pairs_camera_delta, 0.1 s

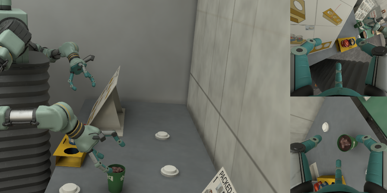R -120 205 1184, 63 60 49, -67 74 -4, 98, tips 0 -57 147, 50 29 147, -49 28 147. L -303 -70 1735, 42 77 -48, 26 -60 -75, 98, tips 0 57 147, 49 -28 147, -49 -28 147. Base. Camera 683, 6 -96 -29

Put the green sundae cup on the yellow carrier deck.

R: position x=+1 y=+1 z=-3 rotation rx=-0.5 ry=+0.5 rz=+0.2 grip=+1 thumb thumb_x=+0 thumb_y=+0 thumb_z=+0 index index_x=-1 index_y=-1 index_z=+0 middle middle_x=-1 middle_y=+1 middle_z=+0 | L: position x=+0 y=+0 z=+0 rotation rx=-0.1 ry=+0.0 rz=+0.0 grip=+1 thumb thumb_x=+0 thumb_y=+0 thumb_z=+0 index index_x=+0 index_y=+0 index_z=+0 middle middle_x=+0 middle_y=+0 middle_z=+0 | base forward=+0 left=+0 turn_left=+0.0
